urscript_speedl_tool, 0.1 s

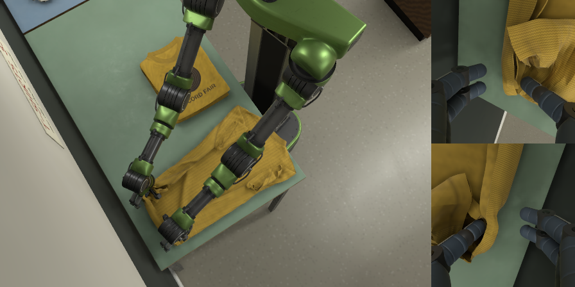R -326 1885 345, -24 91 -33, -53 -41 -74, 39, tips 0 -29 145, 12 27 147, -12 27 147. L -195 1885 171, -31 91 -27, 69 42 59, 39, tips 0 29 145, 12 -27 147, -12 -27 147. Base. Camera 2715, -1 96 29, 100 1 0

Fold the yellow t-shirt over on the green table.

speedl(in_tool([-0.002, 0.034, -0.056, -0.19, 0.01, 0.01]), a=5) # right
rq_move(135) # right
set_thumb([0.000, 0.000, 0.000]) # right
set_index([0.000, 0.000, 0.000]) # right
set_middle([0.000, 0.000, 0.000]) # right
speedl(in_tool([0.001, -0.037, -0.059, 0.17, 0.00, 0.00]), a=5) # left
rq_move(135) # left
set_thumb([0.000, 0.010, -0.002]) # left
set_index([0.000, 0.000, 0.000]) # left
set_middle([0.000, 0.000, 0.000]) # left
set_base([0.000, 0.000, 0.00])
